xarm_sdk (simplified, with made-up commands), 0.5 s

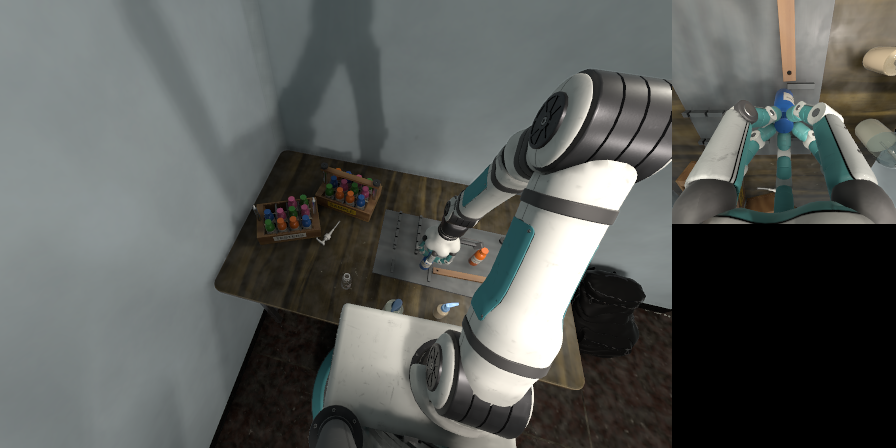R 441 -33 107, 0 0 -100, -52 85 0, 21, tips 0 -19 146, 17 -6 147, 11 15 147, -10 15 147, -17 -5 147. Base. Camera 9 200 923, 51 10 -86, 20 -98 0
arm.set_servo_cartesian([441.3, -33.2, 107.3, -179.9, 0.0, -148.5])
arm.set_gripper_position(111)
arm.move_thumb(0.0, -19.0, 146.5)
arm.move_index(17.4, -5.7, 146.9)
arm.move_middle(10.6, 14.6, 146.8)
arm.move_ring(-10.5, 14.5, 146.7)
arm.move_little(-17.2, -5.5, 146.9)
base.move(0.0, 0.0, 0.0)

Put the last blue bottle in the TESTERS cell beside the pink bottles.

arm.set_servo_cartesian([441.5, -32.7, 124.9, -179.9, 0.0, -148.5])
arm.set_gripper_position(16)
arm.move_thumb(0.0, -6.0, 139.5)
arm.move_index(-0.6, 0.3, 135.9)
arm.move_middle(-1.4, -1.4, 135.8)
arm.move_ring(1.5, -2.5, 135.7)
arm.move_little(-0.2, -0.3, 135.9)
base.move(0.0, -0.1, 0.0)
